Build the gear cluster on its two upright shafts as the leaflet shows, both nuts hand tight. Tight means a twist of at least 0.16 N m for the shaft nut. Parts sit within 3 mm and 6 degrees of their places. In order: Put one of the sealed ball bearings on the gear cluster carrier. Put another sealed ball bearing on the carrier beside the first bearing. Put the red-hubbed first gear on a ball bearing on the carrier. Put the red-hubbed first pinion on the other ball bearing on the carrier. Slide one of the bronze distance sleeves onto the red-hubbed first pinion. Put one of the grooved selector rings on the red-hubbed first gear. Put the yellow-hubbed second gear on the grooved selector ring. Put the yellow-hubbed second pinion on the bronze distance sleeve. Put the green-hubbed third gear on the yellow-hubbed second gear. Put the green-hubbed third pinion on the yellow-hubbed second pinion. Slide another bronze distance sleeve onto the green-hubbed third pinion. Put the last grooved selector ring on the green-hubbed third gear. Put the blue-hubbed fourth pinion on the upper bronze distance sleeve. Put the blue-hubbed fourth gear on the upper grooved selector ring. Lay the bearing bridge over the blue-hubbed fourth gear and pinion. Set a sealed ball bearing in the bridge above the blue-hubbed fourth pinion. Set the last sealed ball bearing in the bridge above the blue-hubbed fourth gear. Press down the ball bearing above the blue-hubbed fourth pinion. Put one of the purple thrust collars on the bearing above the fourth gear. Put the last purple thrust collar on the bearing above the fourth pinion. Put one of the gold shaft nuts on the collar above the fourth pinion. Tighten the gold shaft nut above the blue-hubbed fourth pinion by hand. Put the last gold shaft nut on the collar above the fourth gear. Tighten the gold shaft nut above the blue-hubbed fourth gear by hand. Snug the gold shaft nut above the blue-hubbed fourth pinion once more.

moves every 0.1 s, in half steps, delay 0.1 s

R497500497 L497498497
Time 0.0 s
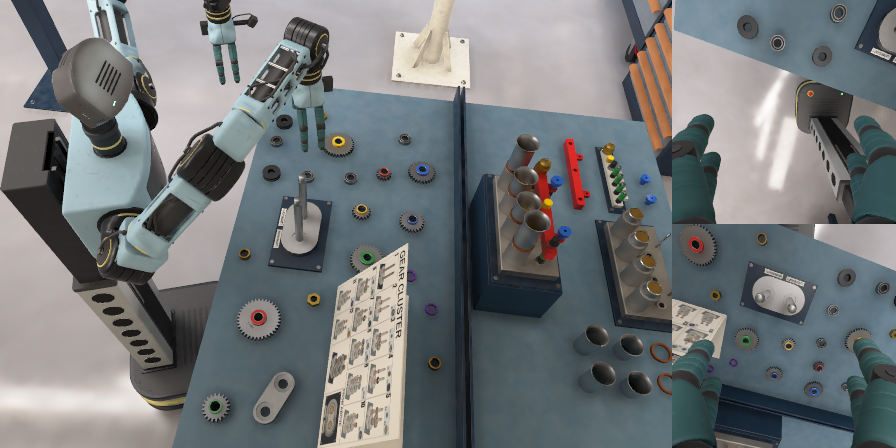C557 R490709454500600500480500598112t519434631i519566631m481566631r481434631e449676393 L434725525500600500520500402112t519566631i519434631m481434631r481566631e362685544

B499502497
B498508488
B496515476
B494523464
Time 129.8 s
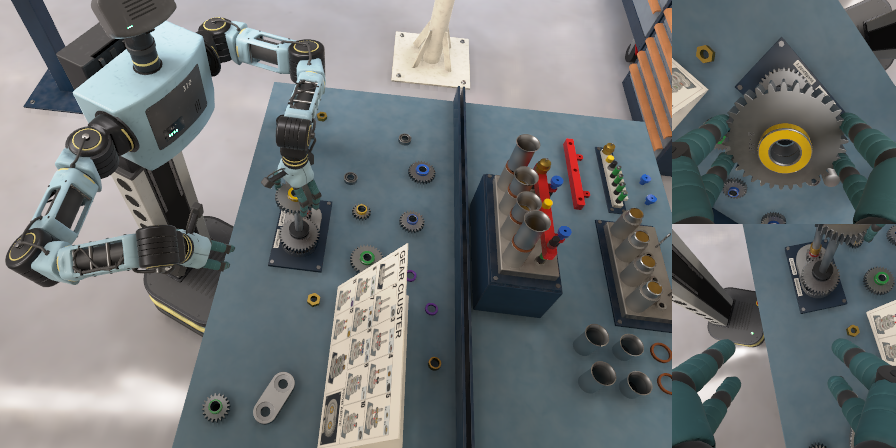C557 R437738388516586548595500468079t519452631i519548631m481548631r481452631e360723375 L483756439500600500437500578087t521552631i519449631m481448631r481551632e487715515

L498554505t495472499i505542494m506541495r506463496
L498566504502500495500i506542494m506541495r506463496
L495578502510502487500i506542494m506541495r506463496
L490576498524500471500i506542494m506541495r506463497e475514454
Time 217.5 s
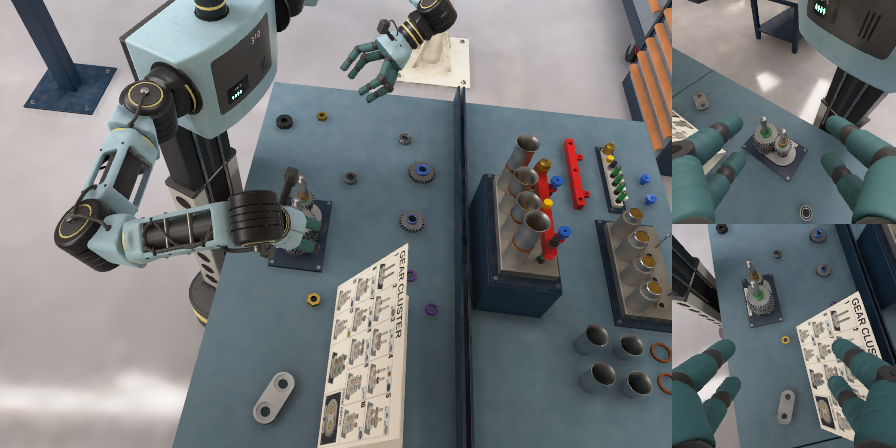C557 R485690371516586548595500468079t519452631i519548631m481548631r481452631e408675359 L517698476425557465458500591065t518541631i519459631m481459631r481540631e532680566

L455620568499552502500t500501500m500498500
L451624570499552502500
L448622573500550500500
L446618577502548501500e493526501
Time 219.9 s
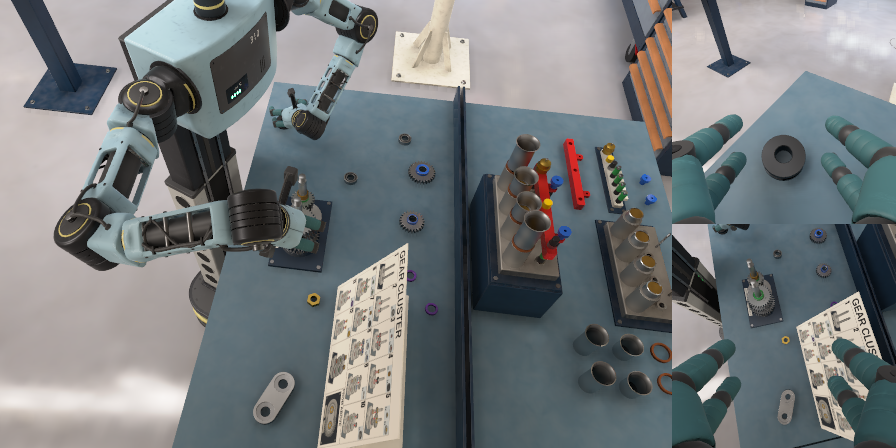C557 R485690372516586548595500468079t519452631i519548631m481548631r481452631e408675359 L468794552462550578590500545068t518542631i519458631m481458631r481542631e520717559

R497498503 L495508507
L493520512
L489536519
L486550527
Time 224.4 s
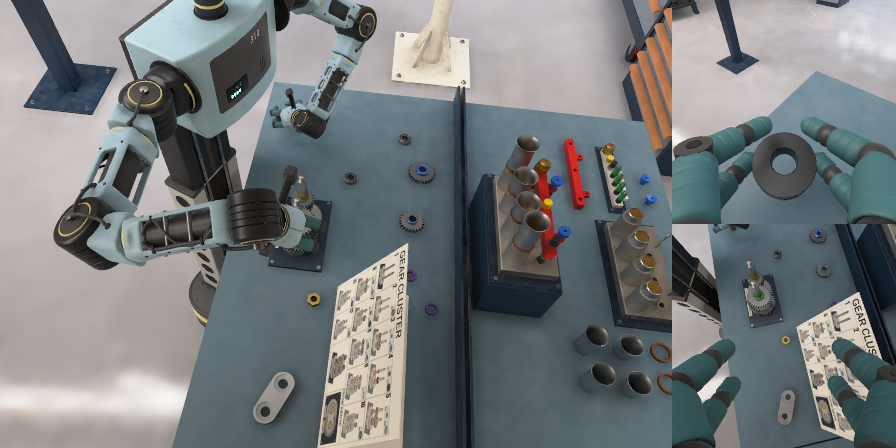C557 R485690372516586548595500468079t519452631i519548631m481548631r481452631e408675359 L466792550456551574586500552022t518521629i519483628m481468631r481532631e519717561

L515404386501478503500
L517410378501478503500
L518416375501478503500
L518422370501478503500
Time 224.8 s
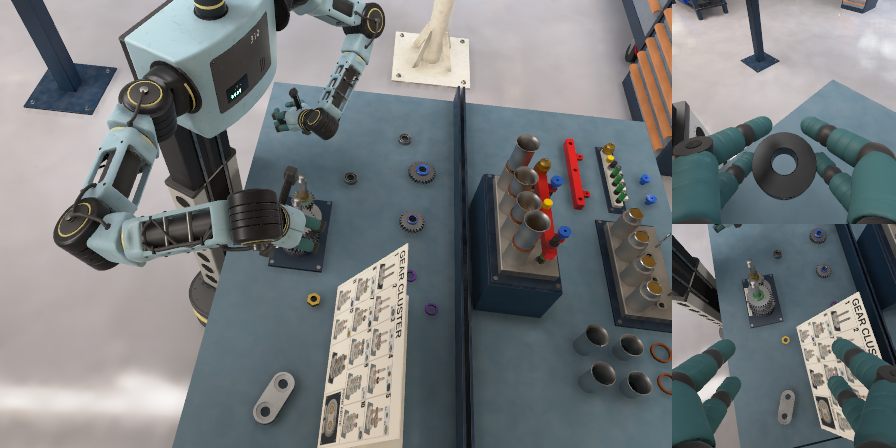C557 R485690372516586548595500468079t519452631i519548631m481548631r481452631e408675359 L469776529446551567578500563022t518521629i519483628m481468631r481532631e524714557

L520428367502478501500
L519432364502478501500
L519436362501478503500e523502409
L518440359499478502500e529486399
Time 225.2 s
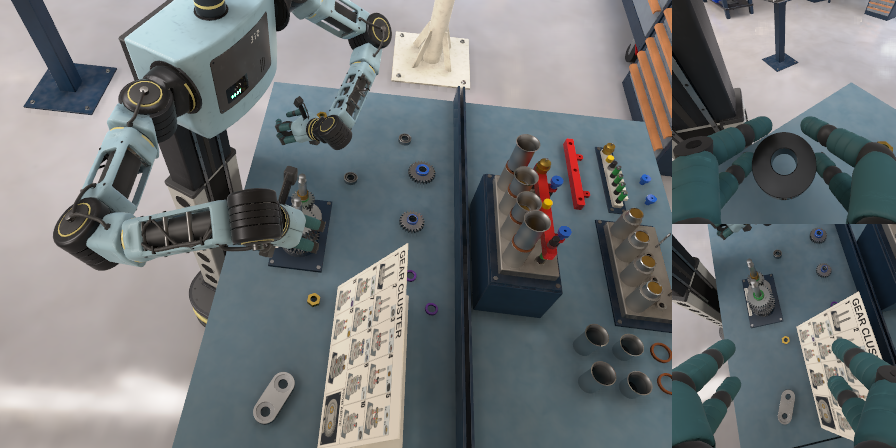C557 R485690372516586548595500468079t519452631i519548631m481548631r481452631e408675359 L473763505438550560569499572022t518521629i519483628m481468631r481532631e528715544

L519446358499478502500e524482397
L521450354500476500500e511484396
L521456354499476502500e500488397
L519464353497474501500
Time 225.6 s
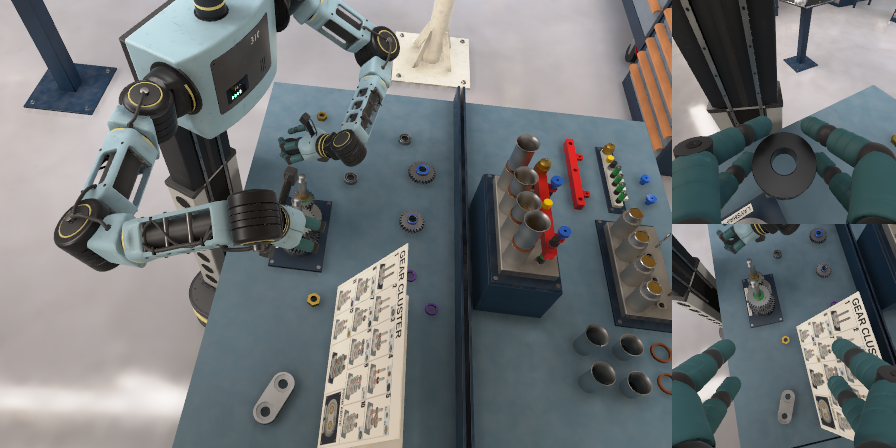C557 R485690371516586548595500468079t519452631i519548631m481548631r481452631e408675359 L476754479430550552559499580022t518521629i519483628m481468631r481532631e532713527

L519472353498474499500
L520484356498472499500
L519494364498472499500
L515500393498476499500
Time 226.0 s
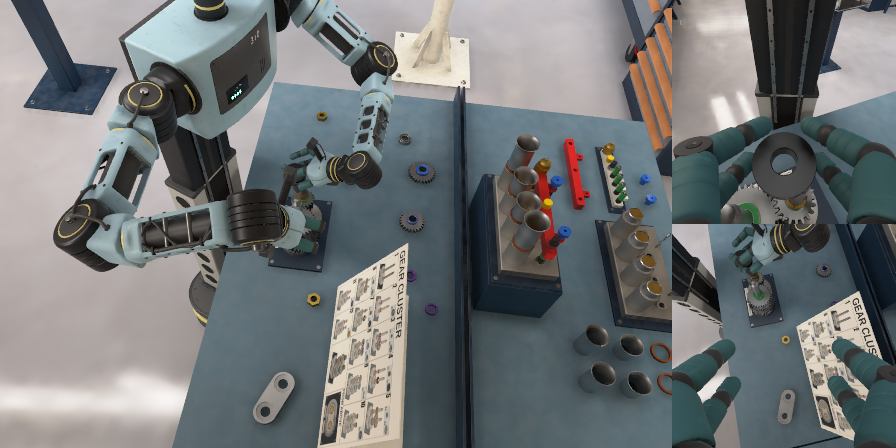C557 R485690371516586548595500468079t519452631i519548631m481548631r481452631e408675359 L480750453423549541547499588022t518521629i519483628m481468631r481532631e529711508

L509502425498482499500
L504502462
hold
hold
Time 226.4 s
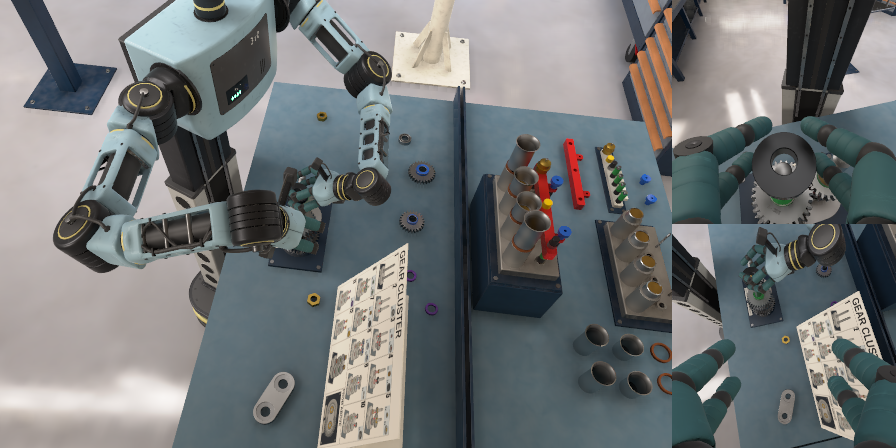C557 R485690371516586548595500468079t519452631i519548631m481548631r481452631e408675359 L482750440420549534538499592022t518521629i519483628m481468631r481532631e524710498

hold
hold
hold
hold
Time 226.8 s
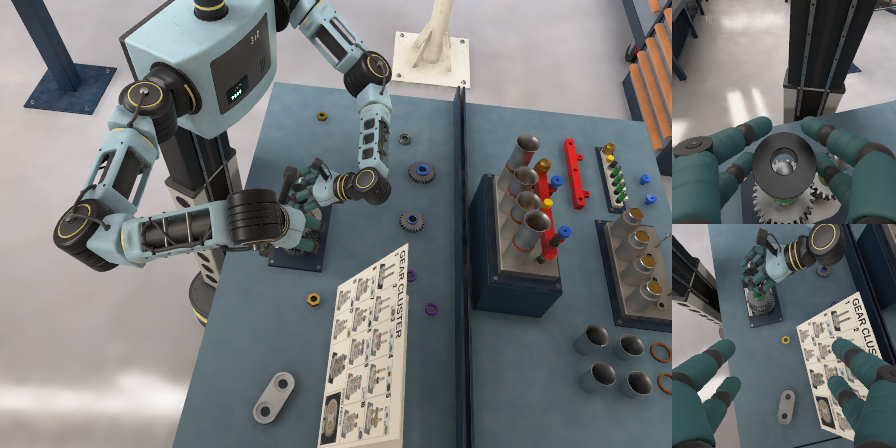C557 R485690372516586548595500468079t519452631i519548631m481548631r481452631e408675359 L482750440420550533538500593022t518521629i519483628m481468631r481532631e524710498

hold
hold
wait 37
L498500504
L498504504
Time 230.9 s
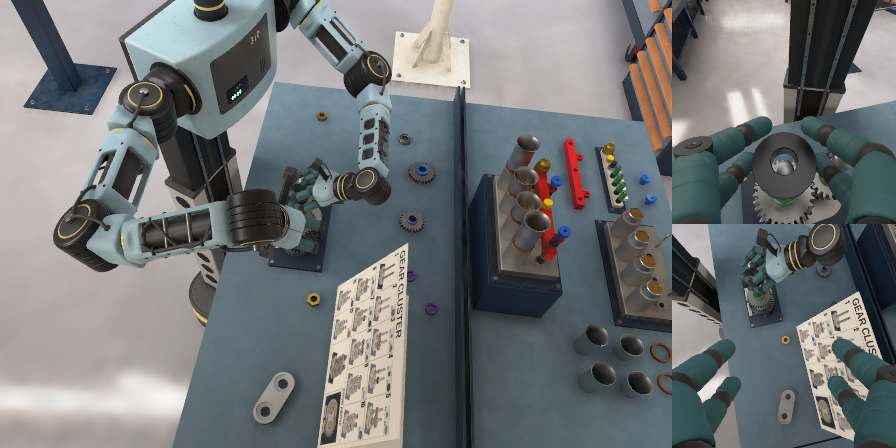C557 R485690371516586548595500468079t519452631i519548631m481548631r481452631e408675359 L482750440420550533538500593022t518521629i519483628m481468631r481532631e524710498

L498512505
L498524505
L498536505
L498544505
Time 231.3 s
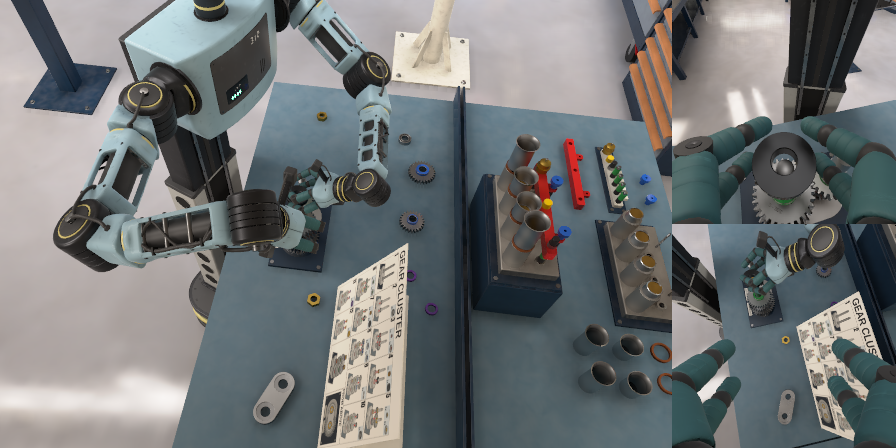C557 R485690371516586548595500468079t519452631i519548631m481548631r481452631e408675359 L481753440420550533538500593022t518521629i519483628m481468631r481532631e524711498

L500552504
L500564504
L498574504e473512477
L498574504
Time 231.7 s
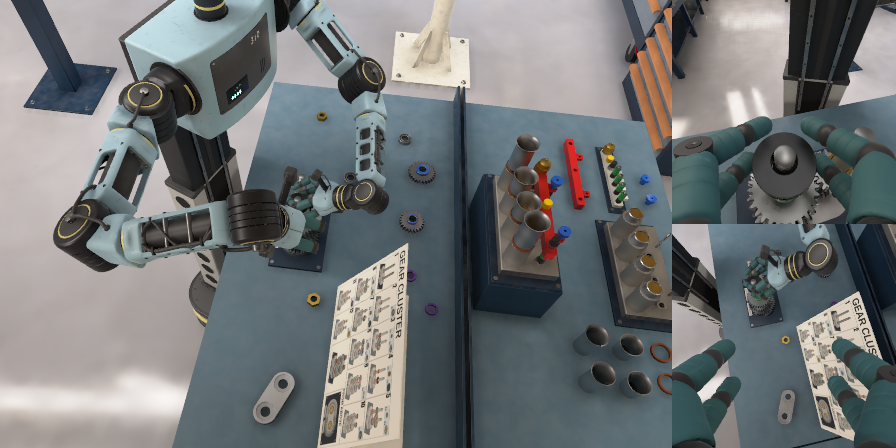C557 R485690372516586548595500468079t519452631i519548631m481548631r481452631e408675359 L481762440419549533538500593022t518521629i519483628m481468631r481532631e520714496

L498566504
L498544504
L499524502t500501501r500484497
Lt500507502i500493503m500508499r500492499
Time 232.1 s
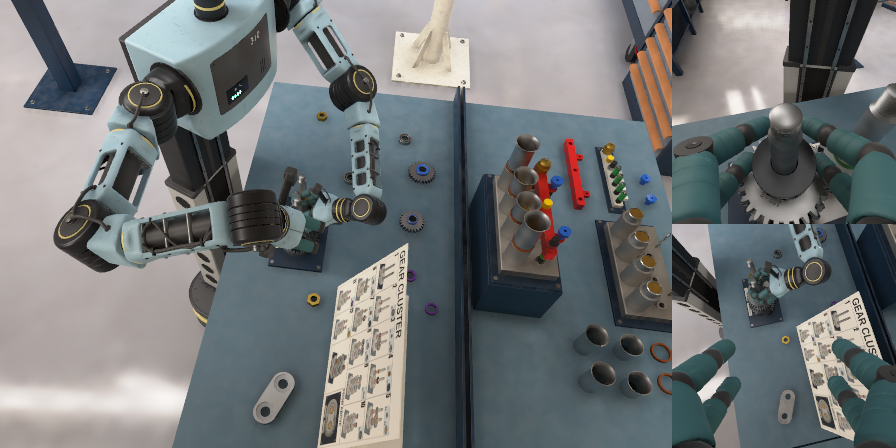C557 R485690371516586548595500468079t519452631i519548631m481548631r481452631e408675359 L481774440419549533538500593022t518521629i519483628m481468631r481532631e515716492

L498502504t500519503i500478504m500493501r500506501
Lt500526501i500470503m500483500r500516500
Lt500521501i500474501m500482500r500518500
Lt500512499r500513499
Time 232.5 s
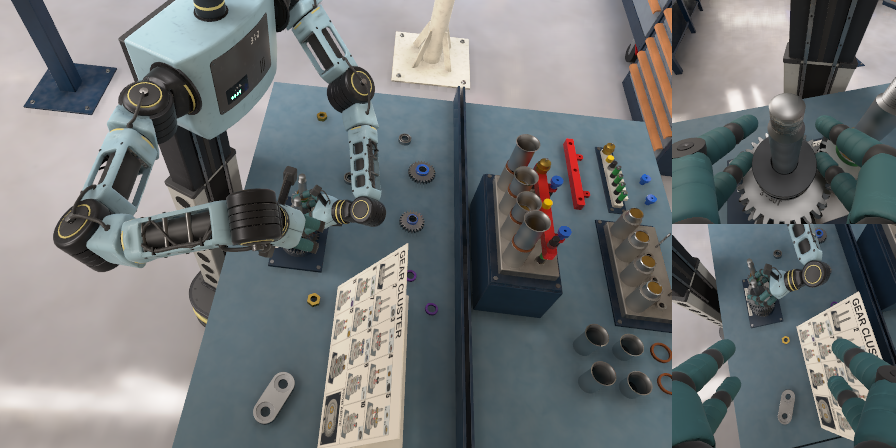C557 R485690372516586548595500468079t519452631i519548631m481548631r481452631e408675359 L481775440420550533538500593057t518538632i519466632m481462632r481538632e515716491

Lm500494499r500506499
hold
hold
hold
L509496500
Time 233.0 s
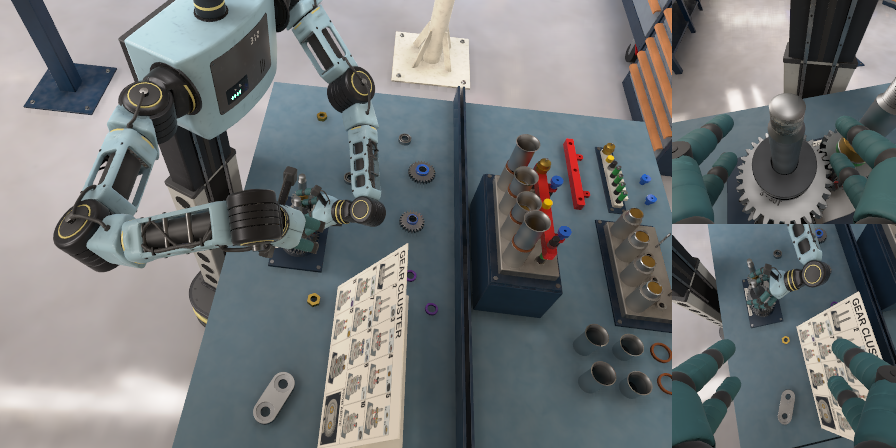C557 R485690372516586548595500468079t519452631i519548631m481548631r481452631e408675359 L481775440420550533538500593084t518550631i519450631m481450631r481550631e515716491

L524494495498500499500
L547486488497496497500
L570480485497490492500
L599476489494478480500
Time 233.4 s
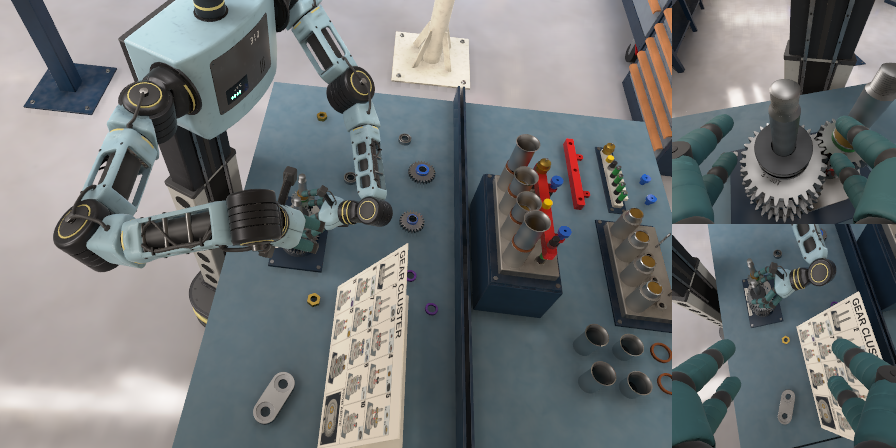C557 R485690371516586548595500468079t519452631i519548631m481548631r481452631e408675359 L487774438420551531536500593084t518550631i519450631m481450631r481550631e514715490

L620478501492464468500t500499500m500502500r500499500
L637484517491450457500t500493501i500507501m500509501r500491501e593468602
L644492531493442451500t500497500i500503499m500503500r500497500
L643506543497440448500t500493500i500510500m500511500r500490500
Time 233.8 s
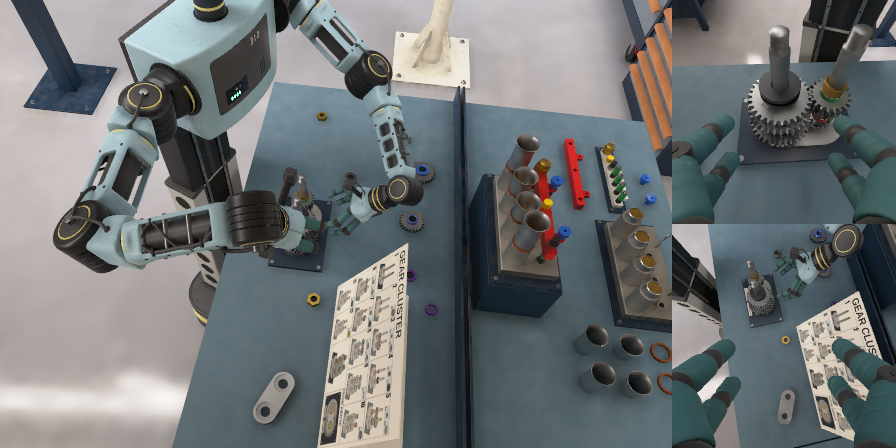C557 R485690371516586548595500468079t519452631i519548631m481548631r481452631e408675359 L509771437427568511514499599078t518547631i519453632m481454631r481547631e525710499

L638520550501440448500t500501500i500499500m500499500r500501500
L631534554506440448500i500498500
L625546558512440448500r500504500
L622558560516438448500
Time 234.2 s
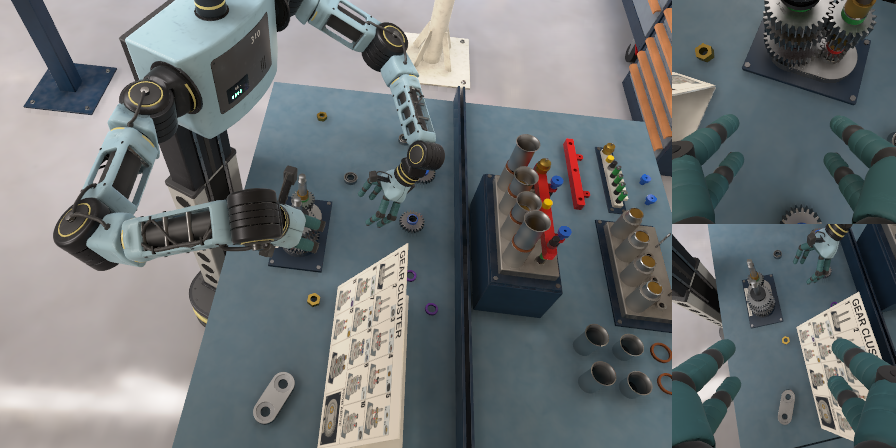C557 R485690372516586548595500468079t519452631i519548631m481548631r481452631e408675359 L534776445453587489477499597076t518546631i519454631m481455631r481545631e535705518

L618566559523438449500
L610572553526438450500m500499500e502496501
L600572546528442456500e498500475
L577560534524454465500
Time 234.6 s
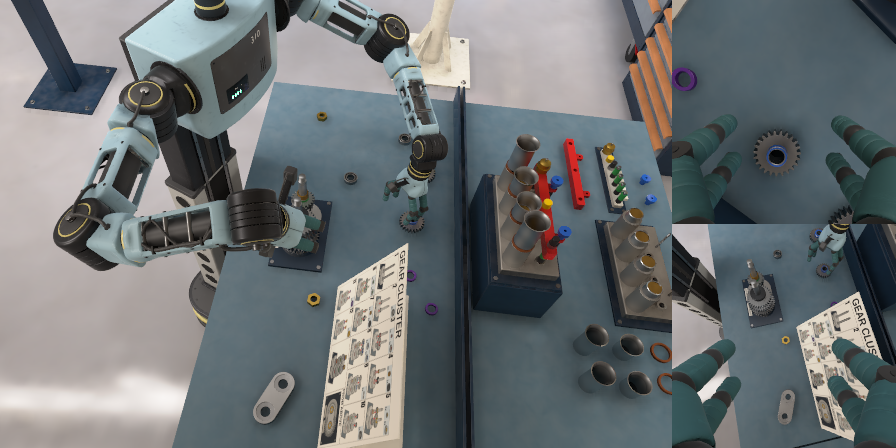C557 R485690372516586548595500468079t519452631i519548631m481548631r481452631e408675359 L555788455485598491442499581078t518547631i519453631m481454631r481547631e537704526

L551544523519468476500
L525524513513482486500
L508510506
hold
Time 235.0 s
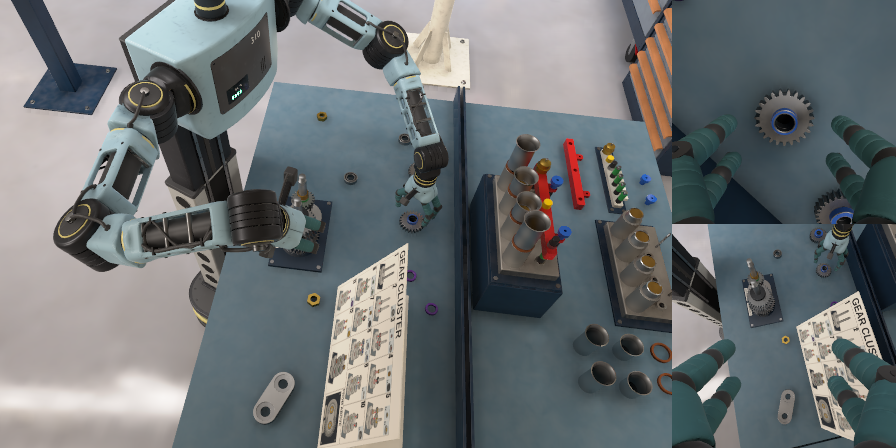C557 R485690371516586548595500468079t519452631i519548631m481548631r481452631e408675359 L565796458499600500427500569078t518547631i519453631m481453631r481547631e536705520

hold
hold
L498510504
L498522504
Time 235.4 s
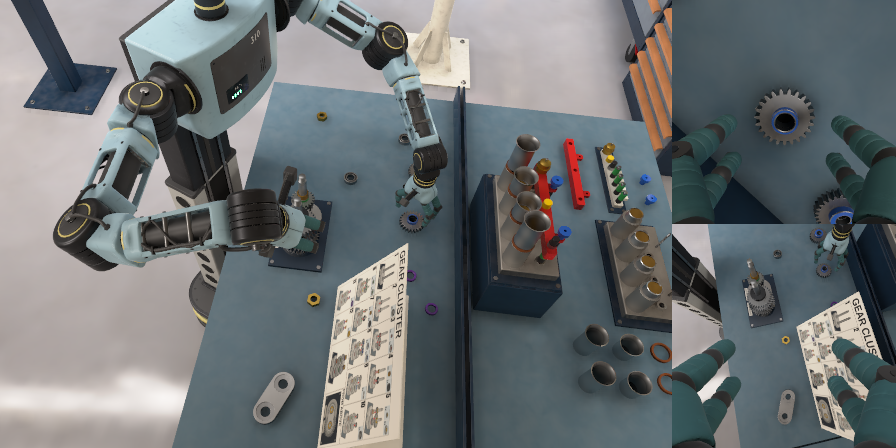C557 R485690372516586548595500468079t519452631i519548631m481548631r481452631e408675359 L565796458500600500427500569078t518547631i519453631m481453631r481547631e536705520

L497542503
L497556501
L495560502
L497552503t500495500i500505500m500505500r500496500
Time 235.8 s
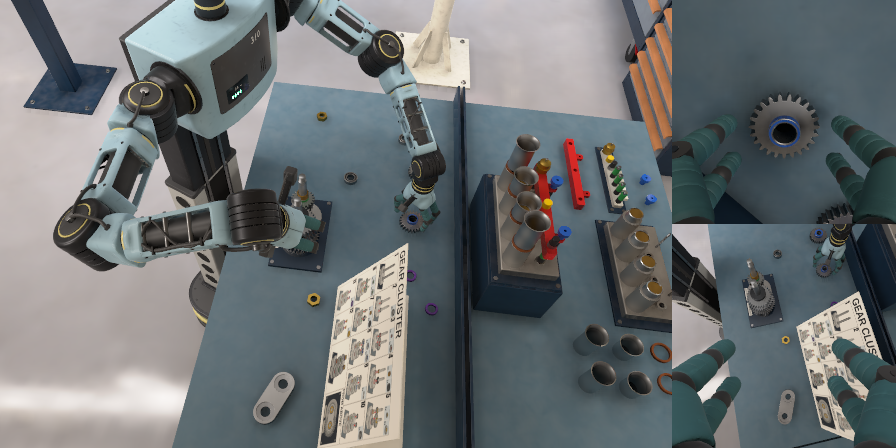C557 R485690372516586548595500468079t519452631i519548631m481548631r481452631e408675359 L565804458500600501427499569078t518547631i519453631m481453631r481547631e533709517

L497536503
L498522504r500496500
L499510502t500495500i500505500m500505500r500496500
Lt500495500i500505500m500505500r500495500
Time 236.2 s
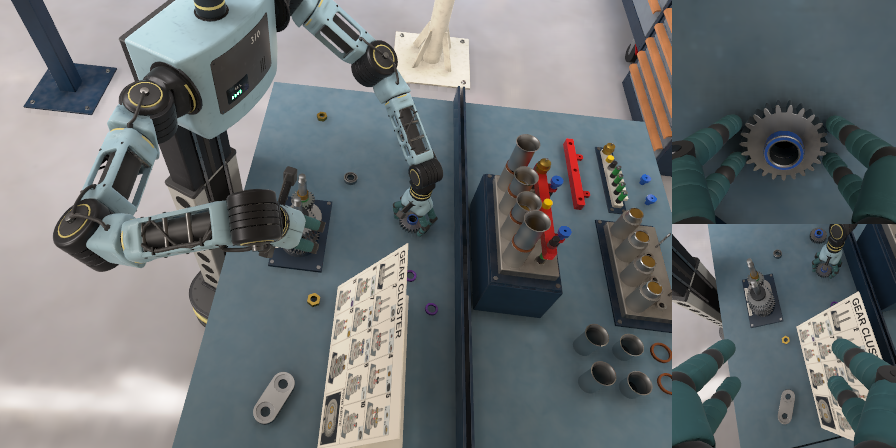C557 R485690371516586548595500468079t519452631i519548631m481548631r481452631e408675359 L565810458500600501427499569069t518542631i519458631m481458631r481543631e529713512

Lt500495500i500505500m500505500
Lt500495500i500505500m500505500r500495500
Lt501500500i500505500m500501500r500501500
Li500505500r500501500
Lt500501500
Li500505500
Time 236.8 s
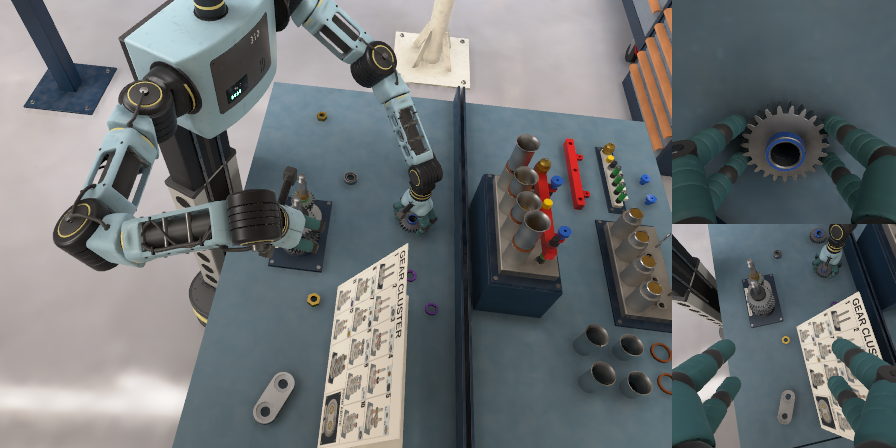C557 R485690372516586548595500468079t519452631i519548631m481548631r481452631e408675359 L565810458500600500427500569063t519540631i519461631m481461631r481542631e529713511

Lt500499500i500502500m500502500r500499500
Lt500492499i500512499m500512499r500488499
Lt500485498i500522496m500523496r500477497
Lt500481497i500528494m500529494r500471495
hold
Lr500472495
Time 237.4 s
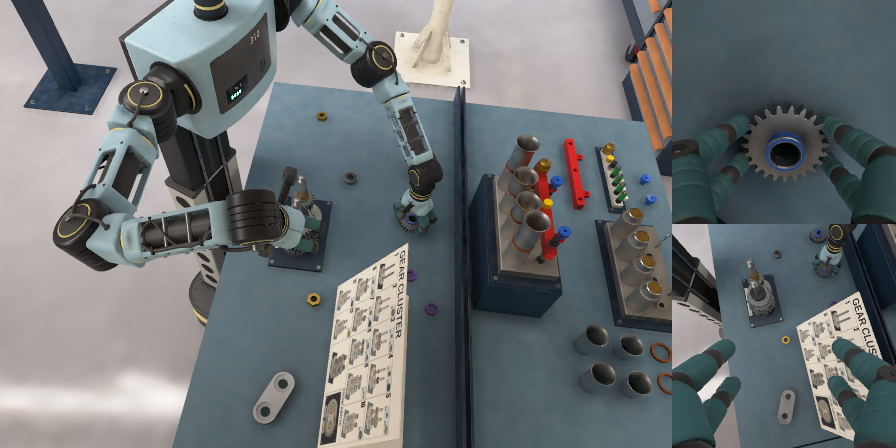C557 R485690371516586548595500468079t519452631i519548631m481548631r481452631e408675359 L565810458500600500427500569056t519537631i519465631m481463631r481539631e529713511

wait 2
L498490505
L494478504
L486448502
L471418502
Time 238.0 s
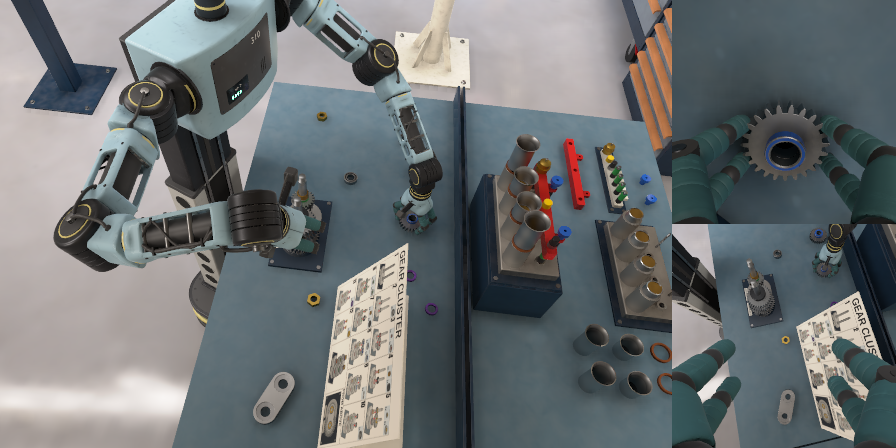C557 R485690371516586548595501468079t519452631i519548631m481548631r481452631e408675359 L564809458500600500427500569056t519536631i519465631m481463631r481539631e530712513

L448392503e542446564
L430380504500502500500e538442563
L413382503e529446554
L405386502501502503500e521454542
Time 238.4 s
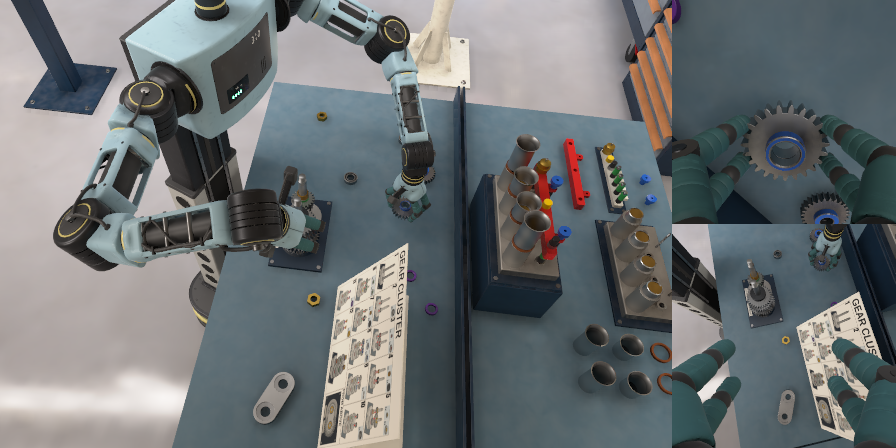C557 R485690372516586548595500468079t519452631i519548631m481548631r481452631e408675359 L555791458501600500428501569055t519536631i519465631m481463631r481539631e537704524

L394394501501502503500e515462531
L388400501e511468520
L382406500501504503500e508474508
L379412501e506478496
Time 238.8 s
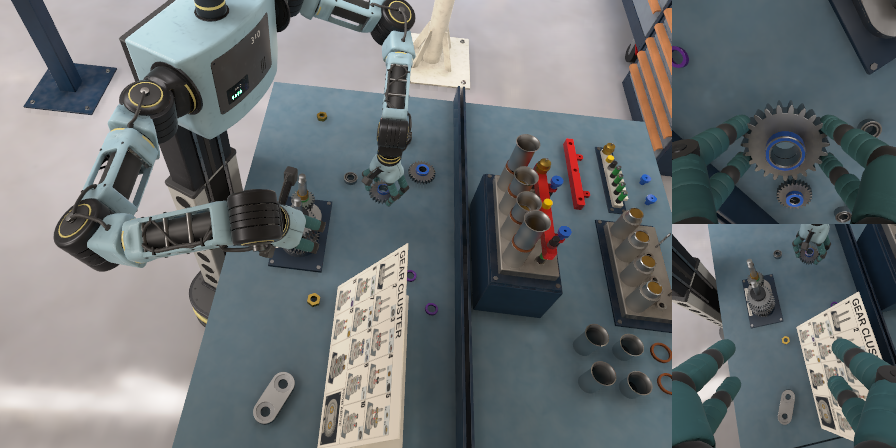C557 R485690372516586548595500468079t519452631i519548631m481548631r481452631e408675359 L537772458501600500428501570055t519536631i519465631m481463631r481539631e540697532

L375420501e505484483
L370428502501502503500e503490469
L364438501502504501500e502494455
L361448502
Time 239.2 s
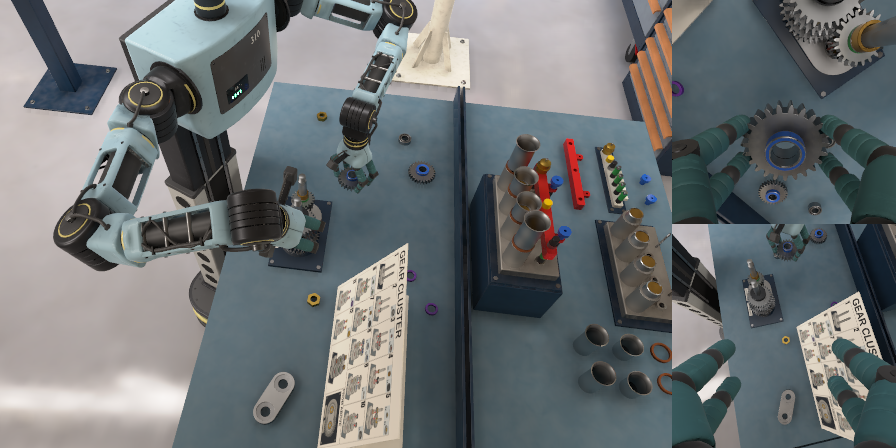C557 R485690372516586548595500468079t519452631i519548631m481548631r481452631e408675359 L515759458501600500430501571055t519536631i519465631m481463631r481539631e541693530

L362464500501504503500
L370478502
L396492502
L429498503500502500500
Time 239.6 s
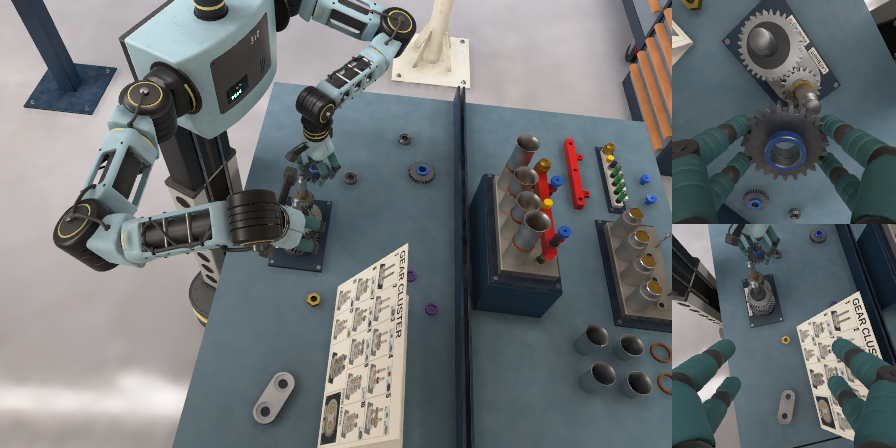C557 R485690371516586548595500468079t519452631i519548631m481548631r481452631e408675359 L492753458500600500431500572055t519536631i519465631m481463631r481539631e539695519

L461500505
hold
hold
L499498502499500502500
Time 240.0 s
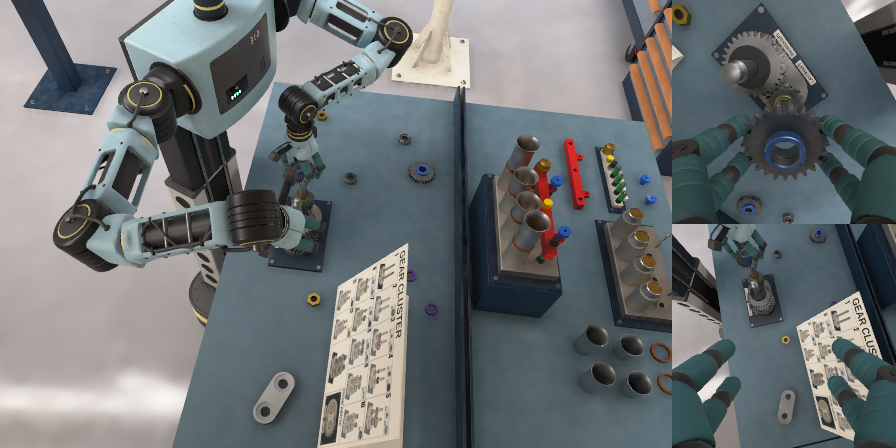C557 R485690371516586548595500468079t519452631i519548631m481548631r481452631e408675359 L485754458501600500431500573055t519536631i519465631m481463631r481539631e537697513

L499498502
hold
L498504504
L498512504
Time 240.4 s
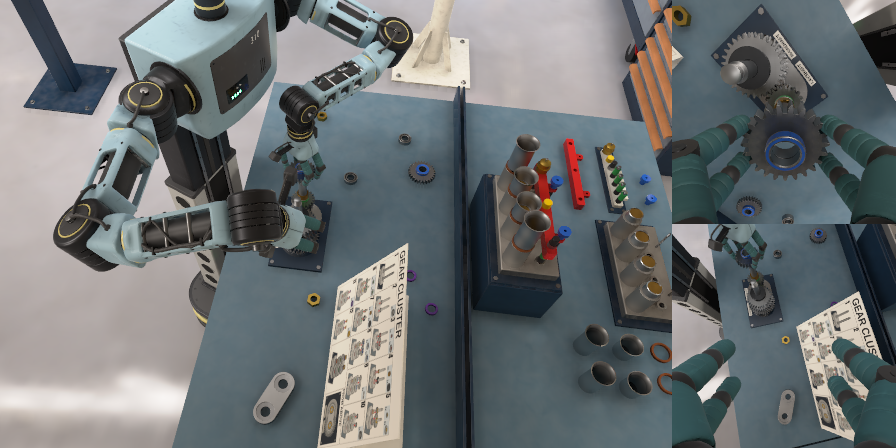C557 R485690371516586548595500468079t519452631i519548631m481548631r481452631e408675359 L485754458500600500431500573055t519536631i519465631m481463631r481539631e537698513

L501524503
L501534503
L500546504
L498554504
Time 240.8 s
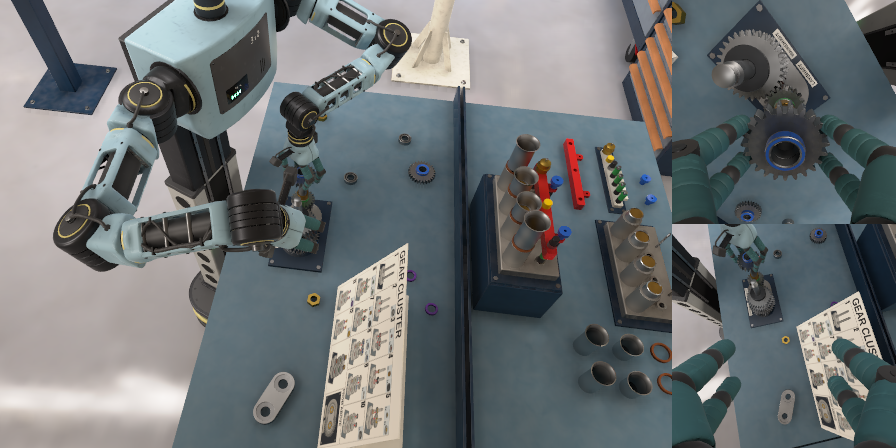C557 R485690372516586548595500468079t519452631i519548631m481548631r481452631e408675359 L485759458500600500431500573055t519536631i519465631m481463631r481539631e537699514

L498560504
L499560502e492520503
L497550501e493516501
L497536501e496510500
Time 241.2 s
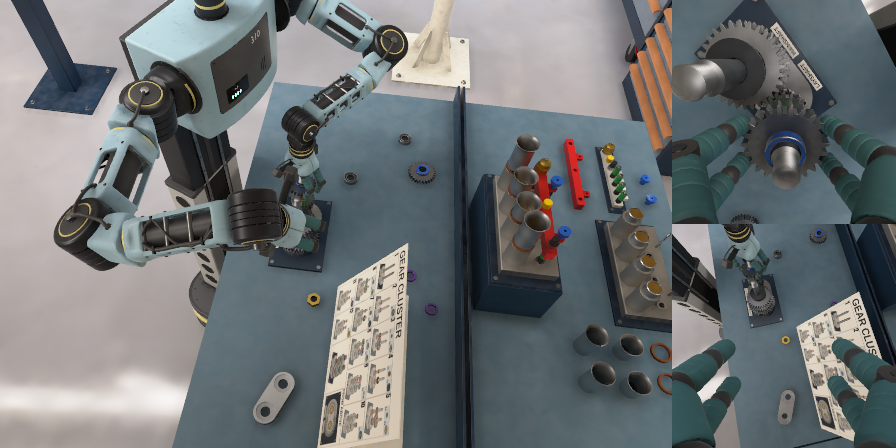C557 R485690372516586548595500468079t519452631i519548631m481548631r481452631e408675359 L485770458500600501431499573055t519536631i519465631m481463631r481539631e535704514

L497522501
L497516501t499488498i501519496m501521496r501479497
Lt500496500i500507500m500507500r500493500
Lt500501500i500499500m500499500r500501500
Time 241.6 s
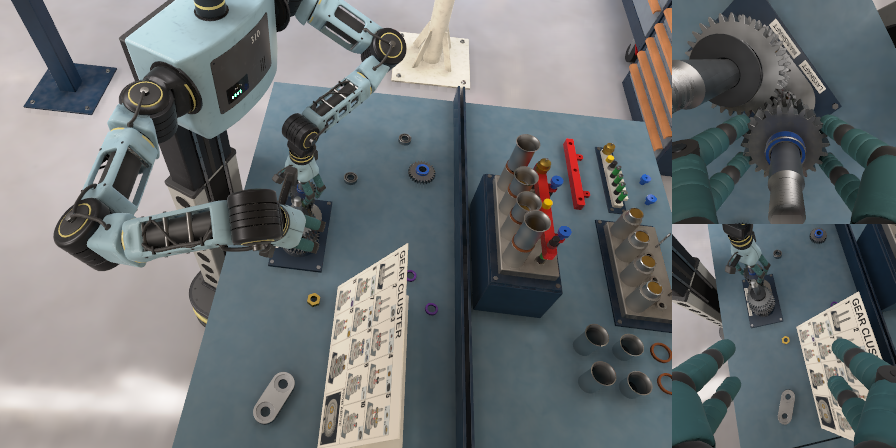C557 R485690372516586548595500468079t519452631i519548631m481548631r481452631e408675359 L485775458500600500431500573056t519537630i519465631m481463631r481540631e534705514

Lt500503500i500497500m500497500r500503500
L499500502t500505500i500495500m500495500r500504500
Lt500511500i500487500m500489500r500511500
Li500489500m500491500r500509500
